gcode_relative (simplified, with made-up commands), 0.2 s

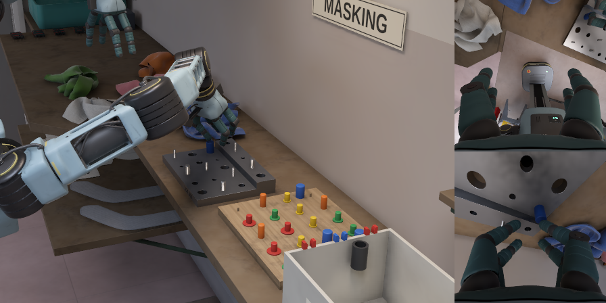R 636 -118 67, 43 10 -90, -17 98 3, 27, tips 19 -22 131, 19 21 129, -19 22 131, -19 -22 131. L 484 105 272, 0 0 -100, 0 -100 0, 112, tips 19 66 131, 19 -66 131, -19 -66 131, -19 66 131. Base. Camera -342 -1242 667, 61 68 -40, 75 -67 0

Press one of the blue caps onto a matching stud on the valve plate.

T1 G91 G1 X0.0 Y0.0 Z0.0 A0.0 B0.0 C0.0 S27.5
T1 M100 (index) 0.0 0.9 1.7
